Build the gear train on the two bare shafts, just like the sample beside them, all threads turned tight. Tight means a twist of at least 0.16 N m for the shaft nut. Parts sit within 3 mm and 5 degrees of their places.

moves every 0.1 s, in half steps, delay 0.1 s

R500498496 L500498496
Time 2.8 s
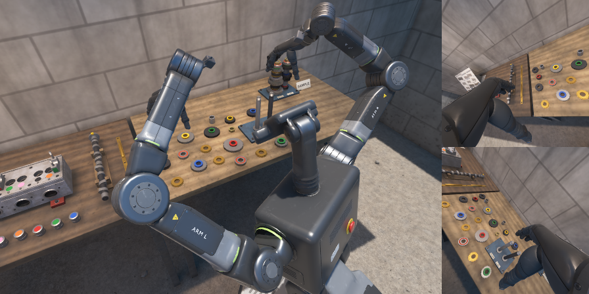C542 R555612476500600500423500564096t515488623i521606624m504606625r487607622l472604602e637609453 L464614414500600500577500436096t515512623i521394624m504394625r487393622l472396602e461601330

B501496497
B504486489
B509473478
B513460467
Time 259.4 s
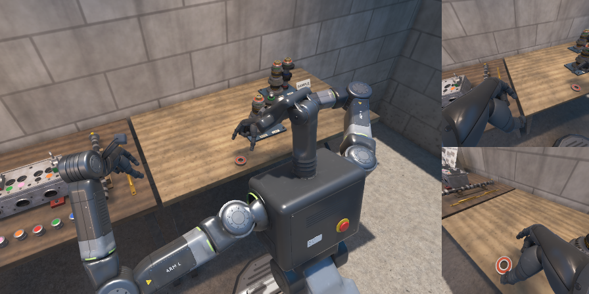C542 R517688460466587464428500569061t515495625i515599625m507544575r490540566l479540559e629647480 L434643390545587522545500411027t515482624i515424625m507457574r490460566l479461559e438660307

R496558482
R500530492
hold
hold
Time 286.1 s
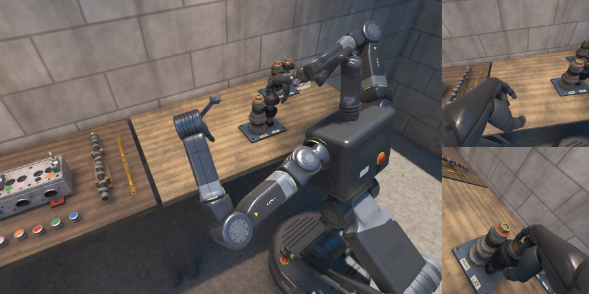C542 R557658513484598514424478561044t515507624i518588625m506544574r490540566l479540559e650606536 L486643429540586530560500420027t515482624i515424625m507457574r490460566l479461559e505660348

R478486521477500472500i498500500
R482492512483500478500i499498500
hold
R501496502498500497500i500498500
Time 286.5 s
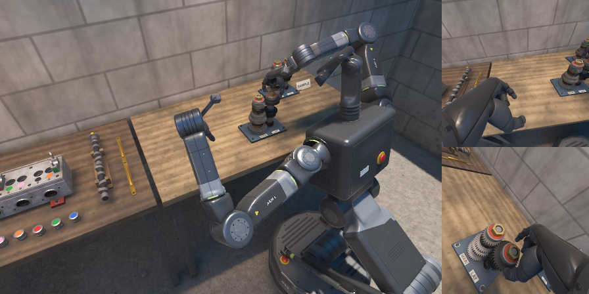C542 R554656517499600500423499563044t515507624i515588625m506544574r490540566l479540559e645608536 L485643429540586530560500420027t515482624i515424625m507457574r490460566l479461559e505660348

hold
hold
R503498501500486500500t500503500i500497500e508504505
R500498500500466500500t500508500i500495500
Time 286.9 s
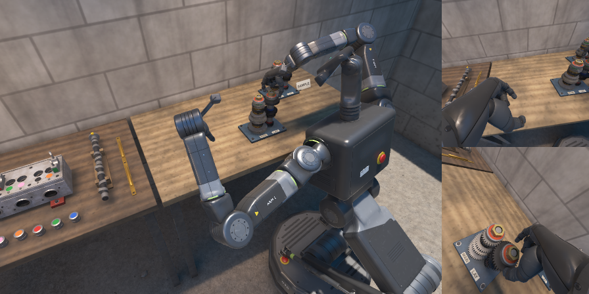C542 R554656517500600500422500563043t515507624i515586625m506544574r490540566l479540559e646608537 L486643429540587530560500420027t515482624i515424625m507457574r490460566l479461559e505660348

R503498501500442500500t500505500i500495500
R503498501498424501500t500504500i500495500
R503498501498414501500t500503500i500495500
R503498501499416503500t500503500i500496500e510560534
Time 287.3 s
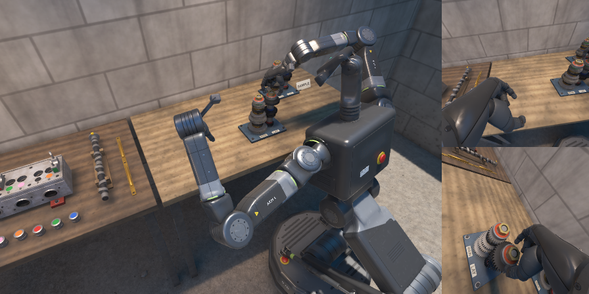C542 R554656516501600500404501527034t515513624i515580625m506544574r490540566l479540559e650618543 L486643429540586530560500420027t515482624i515424625m507457574r490460566l479461559e505660348

R503498501501444502500t500503500
R502498499501474502500t500504500i500495500
Rt500501500i500499500
Rt500504500i500496500
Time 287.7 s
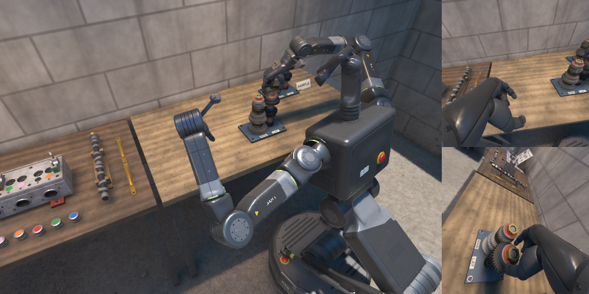C542 R554656517500600500400500495027t515517624i515575625m506544574r490540566l479540559e651622546 L486643429540586530560500420027t515482624i515424625m507457574r490460566l479461559e505660348

Rt500499500i500502500
Rt500504500i500495500
Rt500509500i500490500
Rt500512500i500489500
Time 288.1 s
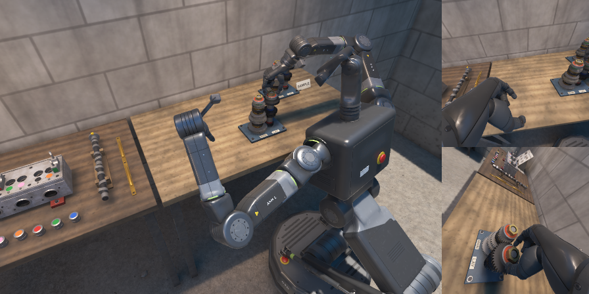C542 R554656517500600500400500495021t515521624i515570626m506544574r490540566l479540559e651622546 L486643429540586530560500420027t515482624i515424625m507457574r490460566l479461559e505660348

Ri500495500
Rt500503499i500494498
R503498501t501515495i502483494m500500498r500501498l500500498
Rt502525491i504473490m500500497r500500497
Rt503528490i505472489m500500497r500500497l500500497
R504496499500508500500t503529490i505472489m500500497r500500497
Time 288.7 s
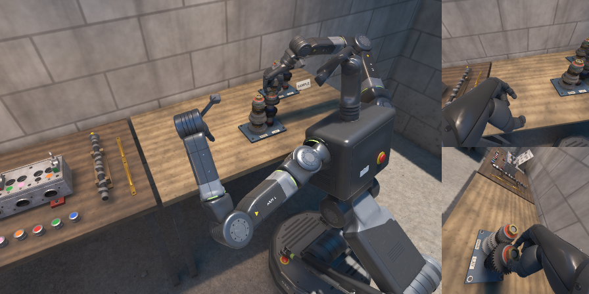C542 R554656517500600500400500495013t515526624i515565625m507544572r490540563l479540557e651622546 L486643429540586530560500420027t515482624i515424625m507457574r490460566l479461559e505660348

R506496501500524500500i505472488m500500497r500500497l501500498
R504496499500534500500t503528490m500500497r500500497l501501498
R504496499500536500500t503527490i502472488m500500497r500500497l500501498
R504496499500534500500t504526491i501473489m500500497l500500498
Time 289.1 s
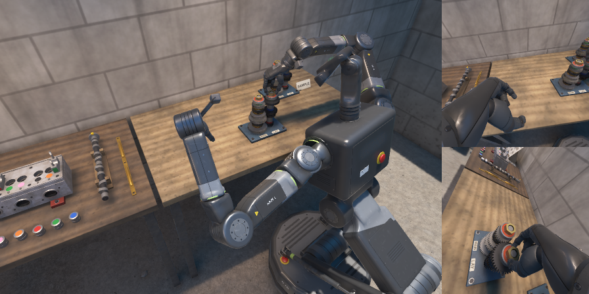C542 R554656517500600500401500514013t513527624i520565625m507544568r490540560l479540554e651619544 L486643429540586530560500420027t515482624i515424625m507457574r490460566l479461559e505660348

R504496499500534500500t506525491m500500497r500501497l500500498
R503496498500526500500t508526490i497472487m500500497l500501498e495474484
Rt510527490i496471487l500501498
R503496498t511527490m500501498r499501499
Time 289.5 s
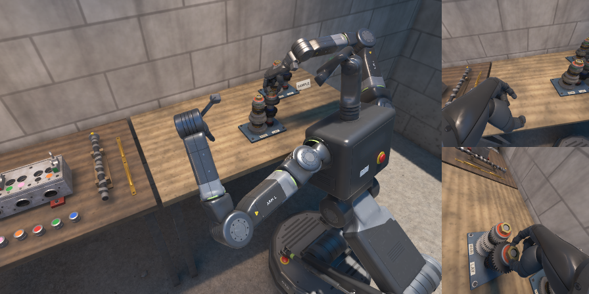C542 R554656517500600500405500531013t513527624i518565625m507544564r491541557l479541552e650615542 L486643429540586530560500420027t515482624i515424625m507457574r490460566l479461559e505660348

Ri502472488l500501499
Rt505525491i504475490r499501499
R505496497500506500500t502521493i504478492r500501499
R505496497500542500500t501519494i504479493r500501499
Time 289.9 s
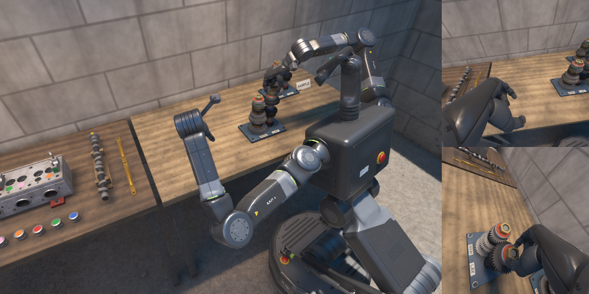C542 R554656517500600500405500532013t519527624i515566625m507545563r490542556l478542551e650615542 L486643429540587530560500420027t515482624i515424625m507457574r490460566l479461559e505660348

R505496497500582500500t500518494
R503496498502608499500i503479493e442422433
R503496498502612499500t501519494i503478492
R503496498502594499500t502521493i504475490
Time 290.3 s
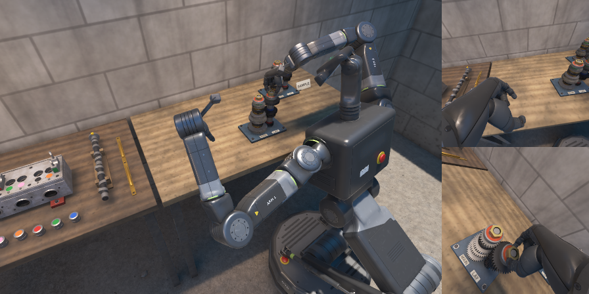C542 R554656517500600500441500580014t517527624i515566625m507545563r490543556l478542551e641603532 L486643429540586530560500420027t515482624i515424625m507457574r490460566l479461559e505659348

R504496499500570500500t502522493i504474490
R504496499500550500500t503523492i503473489e460478461
R503496498500538500500t503526491i502471488
R503496498500522500500
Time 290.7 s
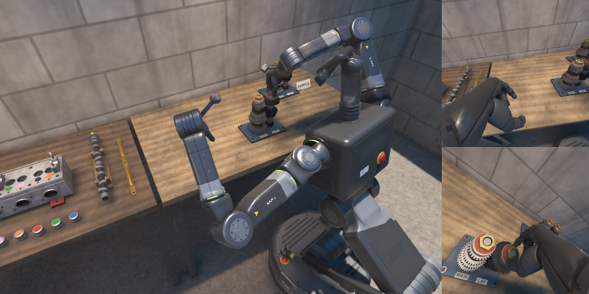C542 R554656517500600500475500597014t517527624i520566626m507545563r490543556l478542551e633598524 L486643429540587530560500420027t515482624i515424625m507457574r490460566l479461559e505660348

Rt503527490i501471487
Rt506527490i498470487
R503496498499500498500
Rt504527490i505473489
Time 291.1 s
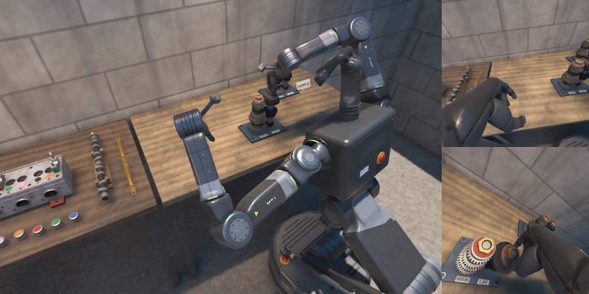C542 R554656517500600500479500598013t518527624i515565625m507545563r490543556l478542551e632597523 L485643429540586530560500420027t515482624i515424625m507457574r490460566l479461559e505660348

Rt503525492i505474490
R503496498500522500500t500522493i504476491
R503496498500562500500t500521493e447498470
R502496499500598500500i502476491
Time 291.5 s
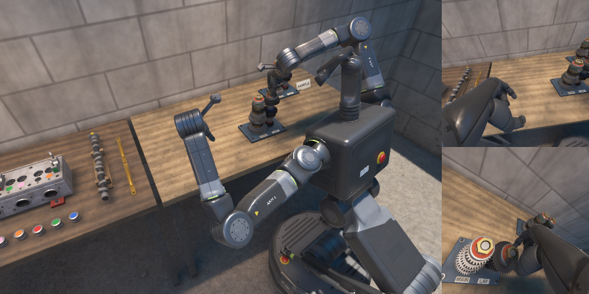C542 R554656517500600500495500600014t519527624i515566625m507545563r490543556l478542551e629597521 L486643429540587530560500420027t515482624i515424625m507457574r490460566l479461559e505660348

R503496498500614500500t499520494i504478492
R505496497500604500500t501520494e429504451
R505496497500584500500t504520494
R507496496500560500500t507520494e458522491
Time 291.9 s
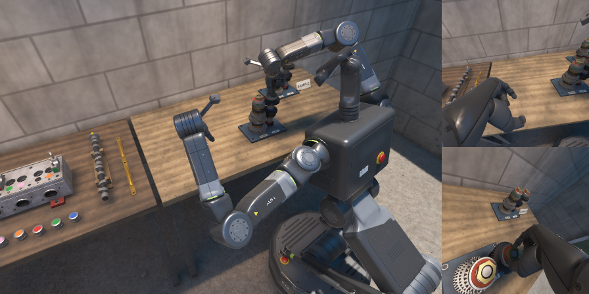C542 R554656517500600500558500582014t511527624i517565625m507545563r490543556l478542551e616598513 L485643429540586530560500420027t515482624i515424625m507457574r490460566l479461559e505660348

R507496496500544500500t509521493
R505496497499530498500t510522493i502477491
Rt511524492i502476491
Rt511526491i502475490
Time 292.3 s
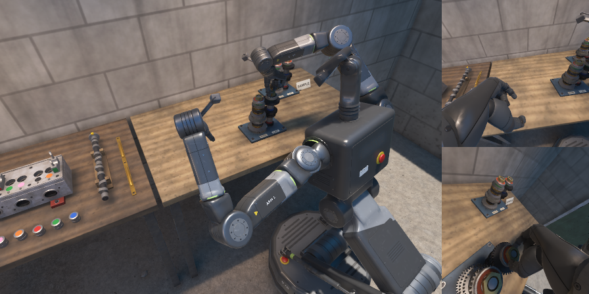C542 R554656517500600501573500568014t511526624i517565625m507545563r490543556l478542551e612601514 L486643429540587530560500420027t515482624i515424625m507457574r490460566l479461559e505660348

hold
R504496495498502501500t511526491
Rt512525491i504476491
hold
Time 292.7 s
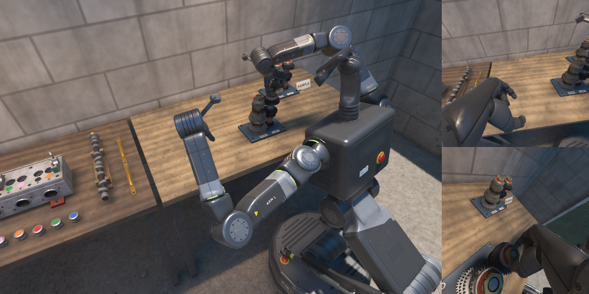C542 R554656517500600500574500568014t511526624i515565625m507545563r490543556l478542551e612601514 L486643429540587530560500420027t515482624i515424625m507457574r490460566l479461559e505660348

R504496495t509518495i503483495
Rt503506499i501494499
Rt500499500i500501500
hold
Rt499498500i499501499
Rt500498500i500501499
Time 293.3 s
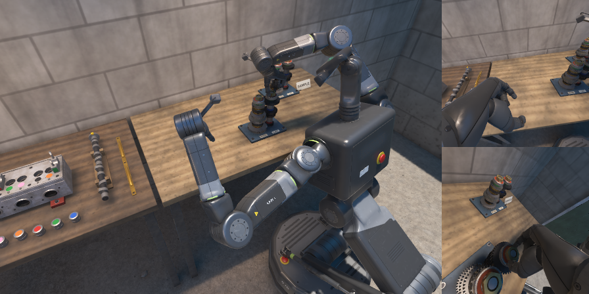C542 R554656517500600500574500567018t512525624i515569626m507545563r490543556l478542551e612601514 L486643429540586530560500420027t515482624i515424625m507457574r490460566l479461559e505660348

Rt501494500i500504500m500500502r500499501l500499501
Rt502490500i500511500m500499506r500497503l500500503
Rt503486500i500517500r500498506l500499504
Rt502484500i500517500m500500506l501498506
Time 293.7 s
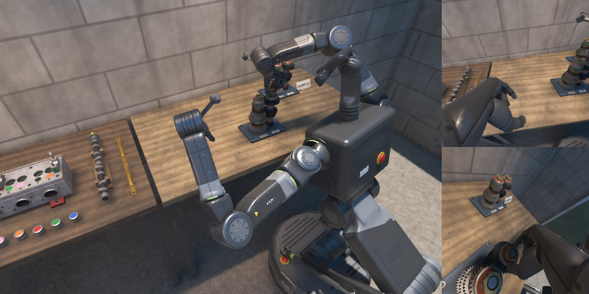C542 R554656517500600500574500567029t513517624i515577625m507544567r490540558l478542553e612601514 L486643429540586530560500420027t515482624i515424625m507457574r490460566l479461559e505660348

Rt501487500i500512500m500500506r500500503
Rr500500502l500500502
Rr500500502l500500502
Rr500500502
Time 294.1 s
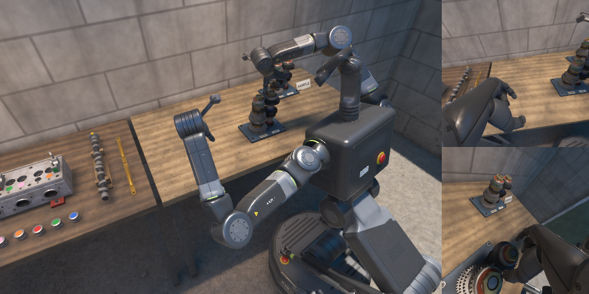C542 R554656517500600500574500567051t514502624i515592625m507544574r490540563l478540558e612601514 L486643429540586530560500420027t515482624i515424625m507457574r490460566l479461559e505660348

R504496499r500500502l501499502
Rr500500502
R504490499
R508466502500496500500e509480480
R516442506501490502500e525462469
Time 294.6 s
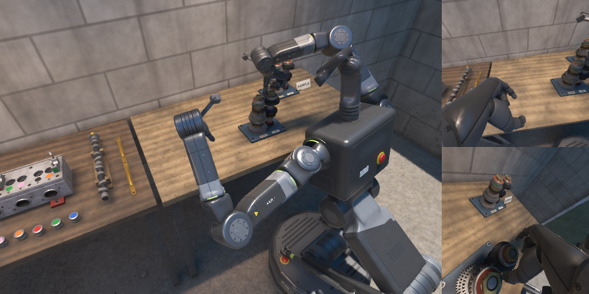C542 R554655517500600500574500567052t514501624i515592625m507544574r490540566l479539560e613600513 L486643429540586530560500420027t515482624i515424625m507457574r490460566l479461559e505660349

R534436511502480503500e550456482
R553448518505470504500
R564468525503464505500
R568482527504462507500
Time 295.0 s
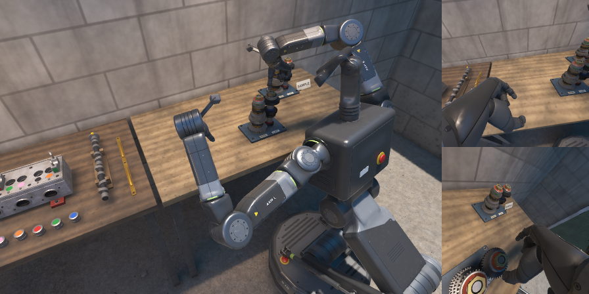C542 R561645519498600502563500577052t514501624i515592625m507544574r490540566l479539560e626592513 L486643429540586530560500420027t515482624i515424625m507457574r490460566l479461559e505660348

R575490530504462507500
R583490532505462508500e616496539
R591488536504464509500e628506538
R596484538504464509500
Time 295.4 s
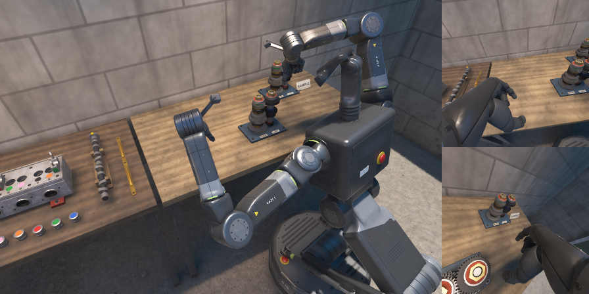C542 R575643525492600504542500591052t514501624i515592625m507544574r490540566l479539560e648592520 L486643429540586530560500420027t515482624i515424625m507457574r490460566l479461559e505659348

R593486537504462509500
R587486534503462508500e620562553
R572488530503468508500
R556492523502476506500
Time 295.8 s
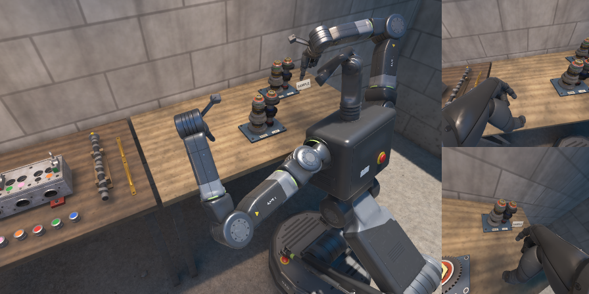C542 R592640532485599503518500598052t514501624i515592625m507544574r490540566l479539560e672602529 L486643429540586530560500420027t515482624i515424625m507457574r490460566l479461559e505659348

R532496513499486503500
R515496505
hold
hold
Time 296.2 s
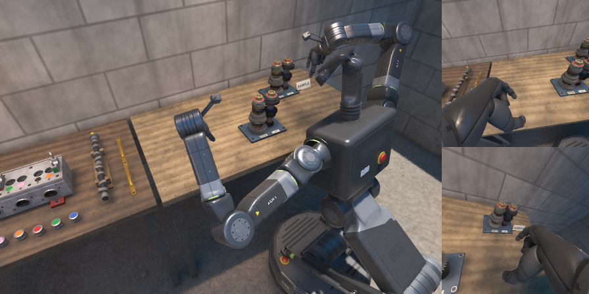C542 R598639534483599501509500600052t514501624i515592625m507544574r490540566l479539560e678606530 L486643429540586530560500420027t515482624i515424625m507457574r490460566l479461559e505660348

hold
hold
hold
hold
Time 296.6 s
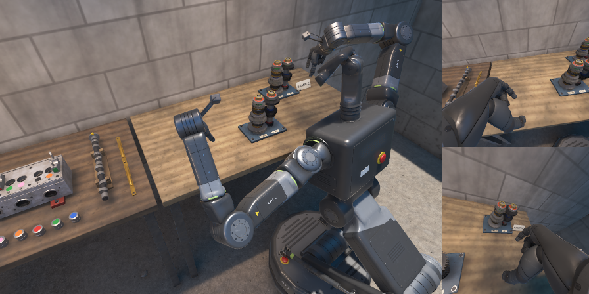C542 R598639534483599501509500600052t514501624i515592625m507544574r490540566l479539560e678605530 L486643429540586530560500420027t515482624i515424625m507457574r490460566l479461559e505660348

hold
hold
hold
hold
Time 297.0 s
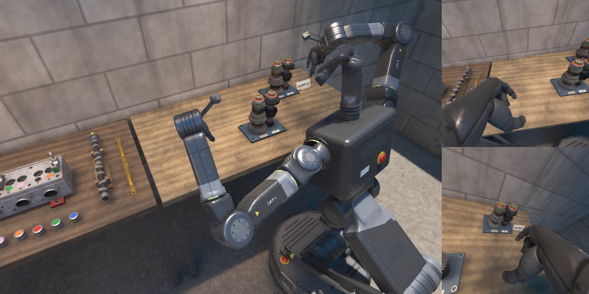C542 R598639534483599501509500600052t514501624i515592625m507544574r490540566l479539560e678605530 L486643429540586530560500420027t515482624i515424625m507457574r490460566l479461559e505660348

done
